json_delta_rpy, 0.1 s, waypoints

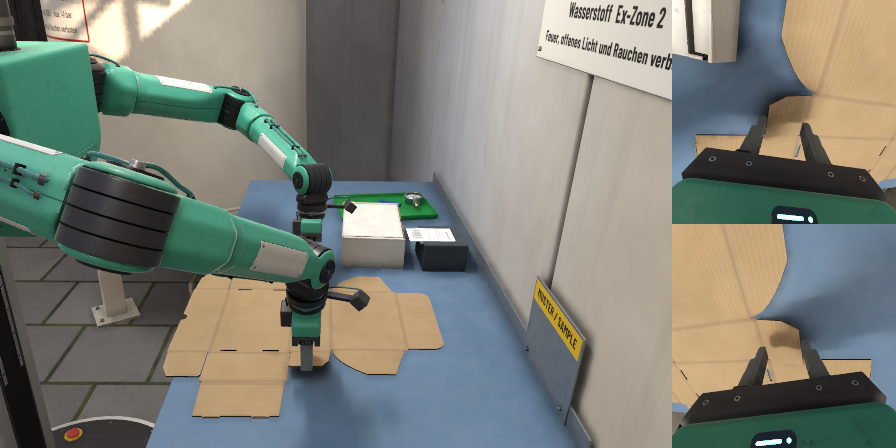R 591 -159 39, -1 19 -98, 0 -98 -19, 50. L 590 169 39, 0 -20 -98, 0 -98 20, 50. Base. Camera 619 -969 647, 2 92 -40, 100 -2 2

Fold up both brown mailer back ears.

{"right": {"position": {"x": 0.4, "y": 18.6, "z": 30.4}, "rotation": {"roll": 11.3, "pitch": 0.0, "yaw": 0.3}, "grip": 0.44}, "left": {"position": {"x": -0.1, "y": -18.8, "z": 25.5}, "rotation": {"roll": -11.3, "pitch": -0.2, "yaw": 0.0}, "grip": 0.44}, "base": {"forward": -0.2, "left": 0.2, "turn_left": 0.0}}
